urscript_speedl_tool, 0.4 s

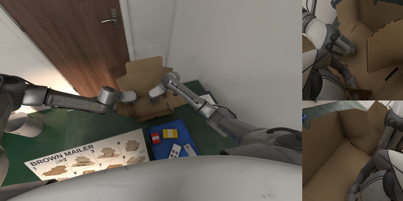R 21 725 442, -3 100 -1, -96 -3 -28, 0, tips 19 44 120, 20 54 121, 7 48 68, -11 47 60. L -130 685 428, -10 94 33, -96 0 -28, 0, tips 19 -44 122, 24 -58 124, 7 -49 68, -11 -46 60. Base. Head -9 57. Camera 728, 0 84 54, 100 0 0

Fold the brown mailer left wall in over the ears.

speedl(in_tool([-0.005, 0.002, -0.018, 0.01, 0.00, 0.00]), a=5) # right
rq_move(255) # right
set_thumb([0.000, 0.000, 0.000]) # right
set_index([0.000, 0.000, 0.000]) # right
set_middle([0.000, 0.000, 0.000]) # right
set_ring([0.000, 0.000, 0.000]) # right
speedl(in_tool([0.001, 0.000, 0.001, 0.00, 0.00, 0.00]), a=5) # left
rq_move(254) # left
set_thumb([0.000, 0.000, 0.000]) # left
set_index([0.000, 0.003, -0.002]) # left
set_middle([0.000, 0.000, 0.000]) # left
set_ring([0.000, 0.000, 0.000]) # left
set_base([0.000, 0.000, 0.000])
set_head([0.00, 0.00])
